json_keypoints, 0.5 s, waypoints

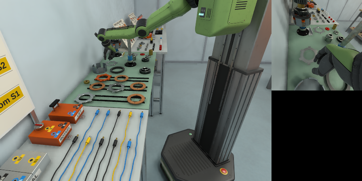R 477 -634 876, 33 -19 -92, -89 -39 -23, 21, tips 15 29 124, 24 65 125, 6 65 125, -10 40 66. Base. Camera 664 618 1303, -27 -82 -51, -94 34 -4
{"arm": {"points": [437.5, -610.3, 987.1, 495.3, -625.4, 881.0, 458.6, -641.6, 871.3], "thumb": [15.2, 28.6, 124.4], "index": [23.6, 64.8, 125.1], "middle": [6.1, 65.0, 125.1], "ring": [-10.1, 40.4, 66.5]}, "base": [0.0, 0.0, 0.000]}

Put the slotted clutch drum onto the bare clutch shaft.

{"arm": {"points": [438.2, -610.2, 986.7, 496.1, -625.1, 880.6, 459.3, -641.4, 870.9], "thumb": [15.4, 28.6, 124.4], "middle": [6.1, 64.5, 125.2]}, "base": [0.0, 0.0, 0.049]}
